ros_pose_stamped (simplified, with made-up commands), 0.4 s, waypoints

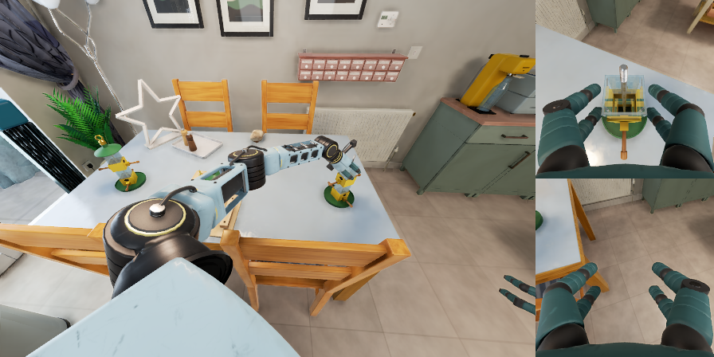R 676 -274 180, 67 33 -67, 45 -89 0, 71, tips 19 -44 131, 19 44 131, -19 43 131, -19 -44 131. L 754 273 189, 69 -23 -68, -33 -95 -1, 61, tips 19 39 131, 19 -39 131, -19 -39 131, -19 39 131. Base. Head 49 43. Camera 110 62 687, 48 55 -69, 75 -66 0
right_pose: {position: {x: 0.6757, y: -0.2736, z: 0.1802}, orientation: {x: -0.889, y: -0.212, z: -0.396, w: 0.092}}
right_gripper: {position: 0.0710}
right_thumb: {thumb_x: 0.0187, thumb_y: -0.0437, thumb_z: 0.1314}
right_index: {index_x: 0.0186, index_y: 0.0436, index_z: 0.1309}
right_middle: {middle_x: -0.0186, middle_y: 0.0433, middle_z: 0.1309}
right_ring: {ring_x: -0.0186, ring_y: -0.0440, ring_z: 0.1312}
left_pose: {position: {x: 0.7545, y: 0.2734, z: 0.1890}, orientation: {x: 0.905, y: -0.153, z: 0.392, w: 0.063}}
left_gripper: {position: 0.0613}
left_thumb: {thumb_x: 0.0186, thumb_y: 0.0385, thumb_z: 0.1309}
left_index: {index_x: 0.0186, index_y: -0.0390, index_z: 0.1311}
left_middle: {middle_x: -0.0186, middle_y: -0.0387, middle_z: 0.1311}
left_ring: {ring_x: -0.0186, ring_y: 0.0388, ring_z: 0.1311}
base: {forward: 0.0000, left: 0.0000, turn_left: 0.000}
head: {pan: 0.850, tilt: 0.756}

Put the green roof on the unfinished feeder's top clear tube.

right_pose: {position: {x: 0.6749, y: -0.2736, z: 0.1803}, orientation: {x: -0.887, y: -0.216, z: -0.397, w: 0.097}}
right_gripper: {position: 0.0711}
right_thumb: {thumb_x: 0.0187, thumb_y: -0.0435, thumb_z: 0.1314}
right_index: {index_x: 0.0186, index_y: 0.0440, index_z: 0.1309}
right_middle: {middle_x: -0.0186, middle_y: 0.0437, middle_z: 0.1309}
right_ring: {ring_x: -0.0186, ring_y: -0.0449, ring_z: 0.1311}
left_pose: {position: {x: 0.7467, y: 0.2764, z: 0.1975}, orientation: {x: 0.904, y: -0.157, z: 0.393, w: 0.057}}
left_gripper: {position: 0.0627}
left_thumb: {thumb_x: 0.0186, thumb_y: 0.0396, thumb_z: 0.1309}
left_index: {index_x: 0.0186, index_y: -0.0396, index_z: 0.1311}
left_middle: {middle_x: -0.0186, middle_y: -0.0393, middle_z: 0.1311}
left_ring: {ring_x: -0.0186, ring_y: 0.0391, ring_z: 0.1312}
base: {forward: 0.0000, left: 0.0001, turn_left: -0.001}
